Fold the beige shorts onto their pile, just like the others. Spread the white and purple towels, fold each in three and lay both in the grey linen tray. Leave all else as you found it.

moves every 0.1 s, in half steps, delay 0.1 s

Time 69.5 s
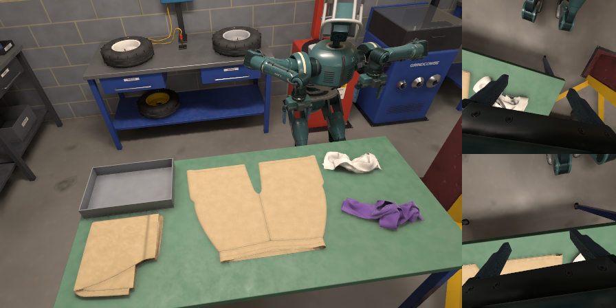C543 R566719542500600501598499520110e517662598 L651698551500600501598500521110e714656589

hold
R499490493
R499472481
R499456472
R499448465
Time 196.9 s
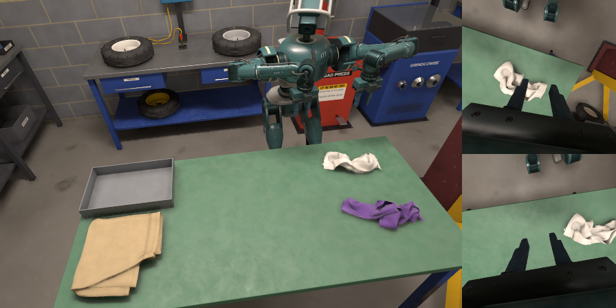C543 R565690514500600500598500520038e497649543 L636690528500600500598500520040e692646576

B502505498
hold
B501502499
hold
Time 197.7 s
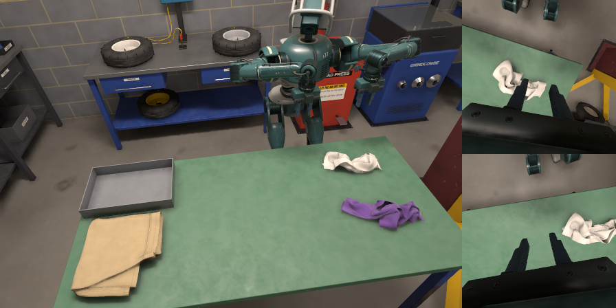C543 R566690514500600500598500519038e498649543 L637690528500600500598500519040e694646574

hold
R500506500 L500506500
R500518500e500518500 L500518500e500518500
R500534500e500534500 L500534500e500534500
R500546500e500544500 L500546500e500544500
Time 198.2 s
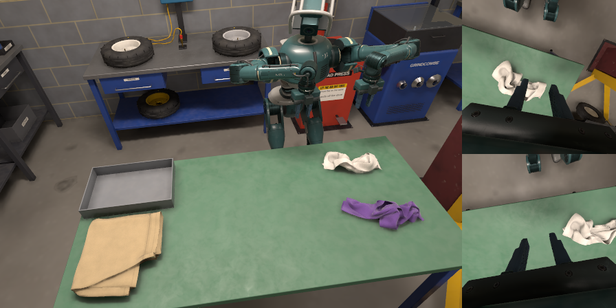C543 R566693514500600500598500519038e498651543 L637693528500600500598500519040e694647574

R500552500e498548499 L500552500e503548499
R500546500e498544499 L500546500e500544500
R500540500e500540500 L500540500e500540500
R500538500e500538500 L500538500e500538500
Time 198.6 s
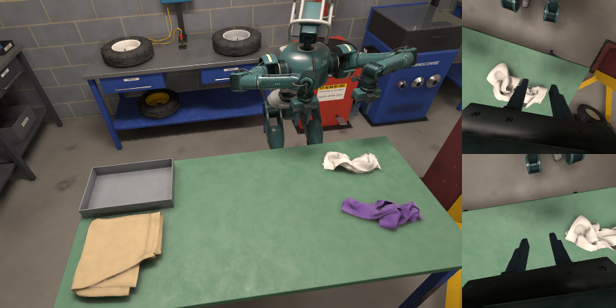C543 R566703514500600500598500519038e498661543 L637703527500600500598500519040e695657574

R500536500e500538500 L500536500e500538500
R500526500e502534501 L500526500e497534501
L500510500
hold
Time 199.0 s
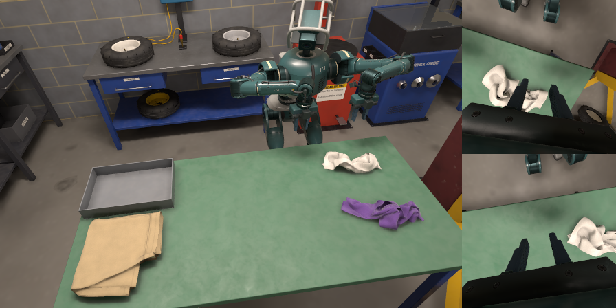C543 R566710514500600500598500519038e498669543 L637710528500600500598500519040e694666574

R500500500
hold
hold
R512502491500508500500
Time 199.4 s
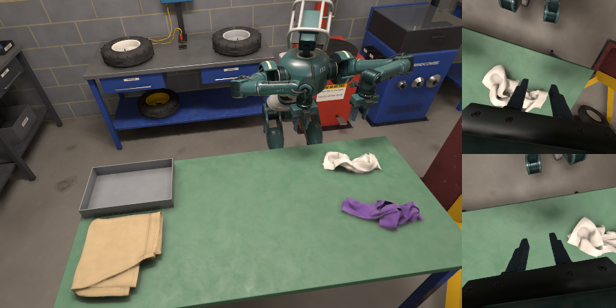C543 R566710514500600500598500519038e498669543 L637710528500600500598500519040e694666574

R527504480500514500500
R536510472500520500500
R541514468500524500500
R544520465500526500500
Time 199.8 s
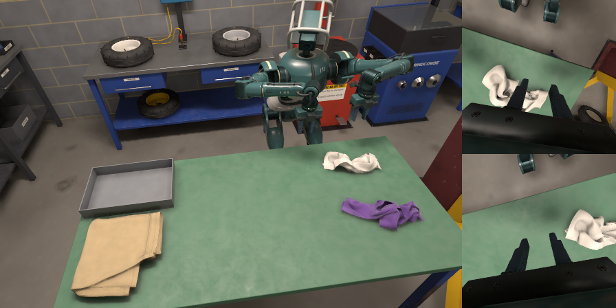C543 R572711509500600500600500507038e504669541 L637710528500600500598500519040e694666574

R547526464500526500500
R549532465501528498500
R549536465499530497500
R546542466498532499500
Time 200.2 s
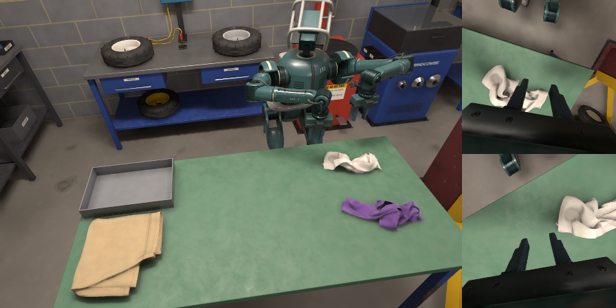C543 R582717501500600501599500486038e515671536 L637710528500600500598500519040e694666574

R545544468500530500500
R544546470500526500500e551514490
R541546472498522499500
R536550476
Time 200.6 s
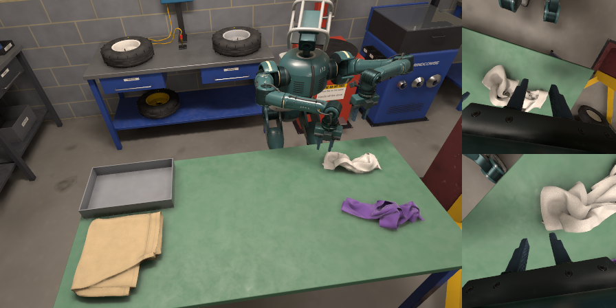C543 R592727494500600500594500465038e526674533 L637710527500600500598500519040e694666574

R532552479500504500500
R526552482
R521544487
R511526492
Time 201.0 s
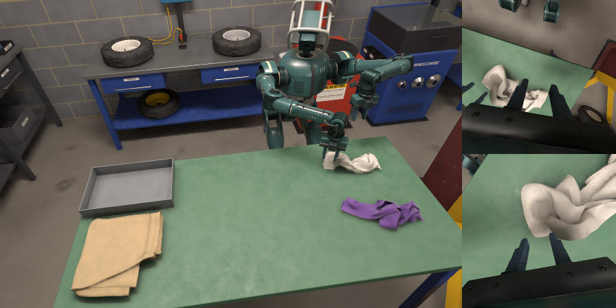C543 R599738490500600500592501462038e535680531 L637710527500600500598500519040e694666574

hold
hold
R500498500
hold
R500502500500500500497
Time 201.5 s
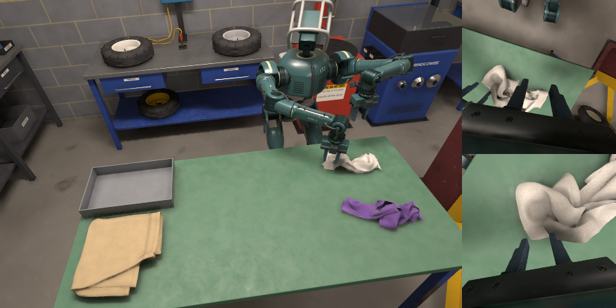C543 R600740489500600500592500462038e537682531 L637710528500600500598500519040e694666574

R500510500500500500497
R500520500
R497526501
R497526501
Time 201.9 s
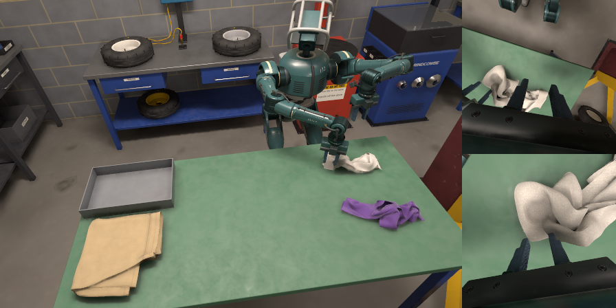C543 R600743489500600500592500462035e537683531 L637710528500600500598500519040e694666574

R497526501499498497500
R498524499
R500514500500500500500
R500504500500500500497
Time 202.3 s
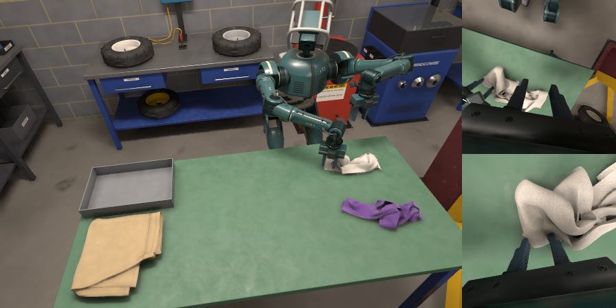C543 R599748489501600500593499463035e535686530 L637710528500600500598500519040e694666574

R500500500500500500500e502492501
hold
hold
hold
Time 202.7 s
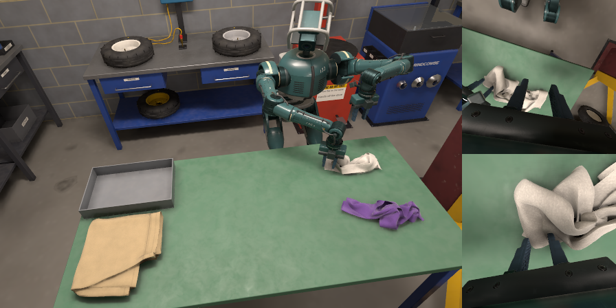C543 R599748489501600500593499463032e536686530 L637710528500600500598500519040e694666574

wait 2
R500504500500500500503
R500508500
R500508500
R500506500500500500497
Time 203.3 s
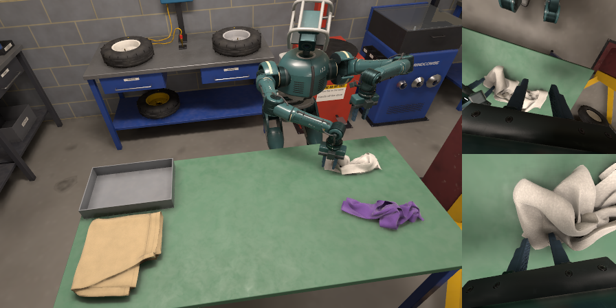C543 R599749489501600500593499463035e536686530 L637710528500600500598500519040e694666574

R500508500
hold
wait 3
R500508500500500500497
hold
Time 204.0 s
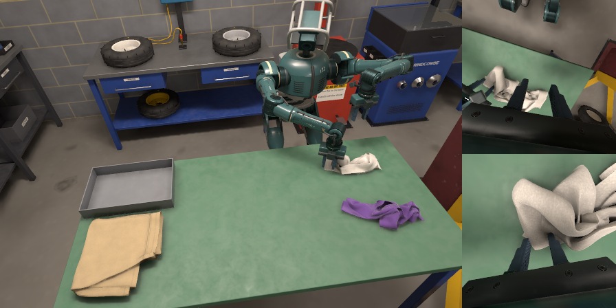C543 R599749489501600500593499463033e536686530 L637710528500600500598500519040e694666574

hold
hold
R499508502501500503494
hold
R500508500500500500500
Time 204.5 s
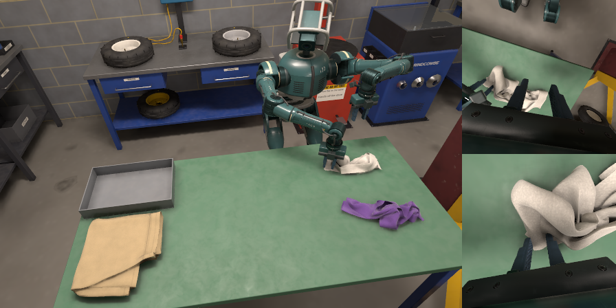C543 R599749489501600500593499463025e536686530 L637710528500600500598500519040e694666574

hold
R498506499500500500495
hold
R499508502
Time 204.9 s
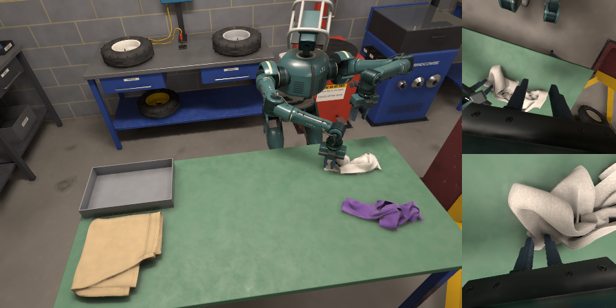C543 R599749489501600500593499462020e536686530 L637710528500600500598500519040e694666574

hold
R499508502502500501494
hold
hold
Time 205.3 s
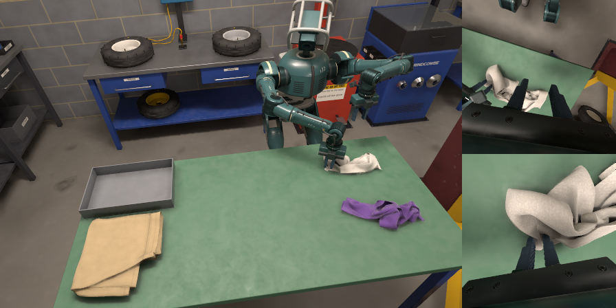C543 R599749489501600500593499462015e536686530 L637710528500600500598500519040e694666574

hold
R500508500500500500495
hold
R497508501
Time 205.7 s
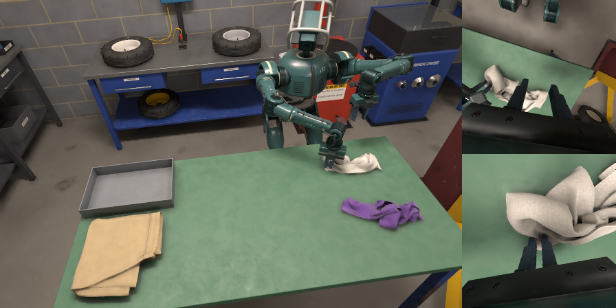C543 R599749489501600500593499462010e536686530 L637710528500600500598500519040e694666574

hold
R497508501501500503497
hold
R500508500
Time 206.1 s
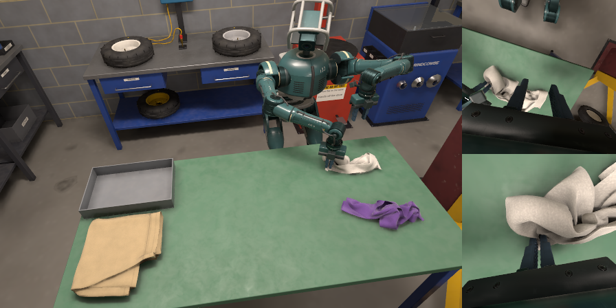C543 R599749489501600500593499462006e536686530 L637710528500600500598500519040e694666574

hold
hold
hold
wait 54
R499486502
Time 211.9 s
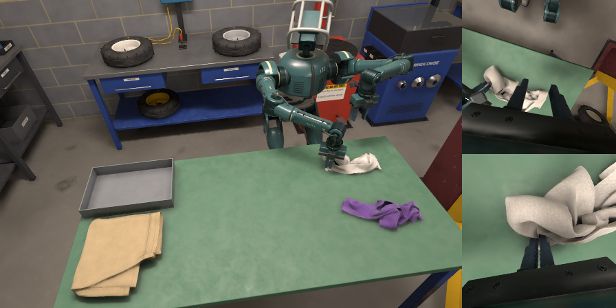C543 R599749489500600500593500462006e536686530 L637710528500600500598500519040e694666574

R497470501
R497454501500500500495
R496446503
R496440503
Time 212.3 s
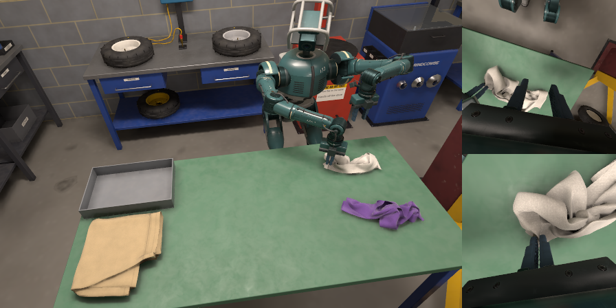C543 R599743489500600500593500462004e536684530 L637710528500600500598500519040e694666574

R496438503
R495432502e498464508
R492430502e497462510
R493428505501502498500e500464509
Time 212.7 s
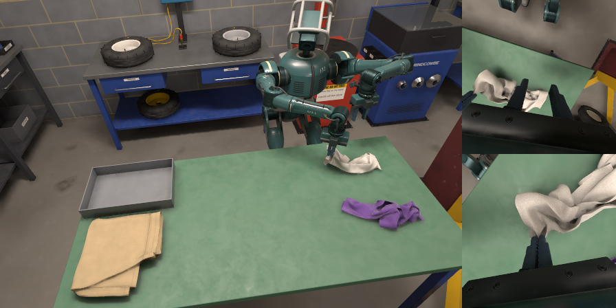C543 R598727490500600500593500462002e535677532 L637710527500600500598500519040e694666574

R493428505504506497500
R493424505507514495500
R493424508509522491500
R493422508510526490500
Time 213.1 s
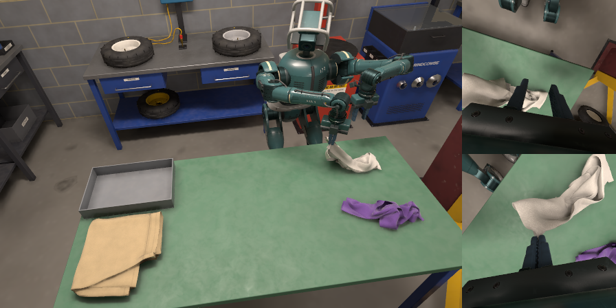C543 R596711491504600503589498455002e535670534 L637710528500600500598500519040e694666574

R491422509510526490500
R488424509512526491500
R488424509512526491500e499468513
R488426509510526490500e499466513
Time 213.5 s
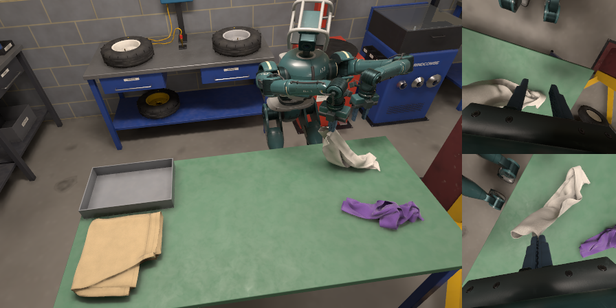C543 R594694493513599510578496438002e534665536 L637710528500600500598500519040e694666574

R488426509510526490500
R488430509510524490500
R488432509510524490500
R485434510509524491500
